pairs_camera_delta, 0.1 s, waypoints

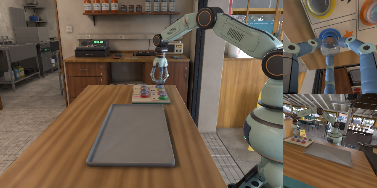R 117 -86 1382, -1 95 30, -72 -21 66, 36, tips 0 -25 147, 23 13 147, -22 13 147. Base. Camera 389, -1 -96 -30

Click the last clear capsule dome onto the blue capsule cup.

position x=+0 y=+8 z=+2 rotation rx=-0.6 ry=+0.1 rz=-0.1 grip=-14 thumb thumb_x=+0 thumb_y=+5 thumb_z=-1 index index_x=-7 index_y=-4 index_z=-2 middle middle_x=+7 middle_y=-4 middle_z=-3 | base forward=+0 left=+0 turn_left=+0.0
